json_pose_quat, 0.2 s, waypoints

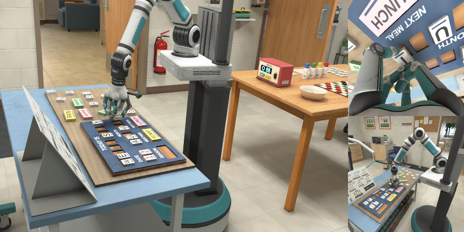R 479 263 66, 8 -8 -99, 99 14 7, 35, tips 0 -37 146, -20 7 93, 11 16 148, -11 17 148, 13 4 122. Base. Camera 769 1767 684, -33 -87 -37, -94 33 7
{"arm": {"position": [0.479, 0.263, 0.066], "rotation": [0.055, 0.654, 0.754, -0.003], "gripper": 0.035, "thumb": [0.000, -0.037, 0.146], "index": [-0.020, 0.007, 0.093], "middle": [0.011, 0.016, 0.148], "ring": [-0.011, 0.017, 0.148], "little": [0.013, 0.004, 0.122]}, "base": [0.000, 0.000, 0.000]}

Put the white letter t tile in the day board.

{"arm": {"position": [0.478, 0.262, 0.064], "rotation": [0.056, 0.657, 0.752, -0.005], "gripper": 0.020, "thumb": [0.000, -0.025, 0.142], "middle": [0.009, 0.008, 0.144], "ring": [-0.008, 0.009, 0.144], "little": [0.014, 0.005, 0.121]}, "base": [0.000, -0.001, 0.000]}
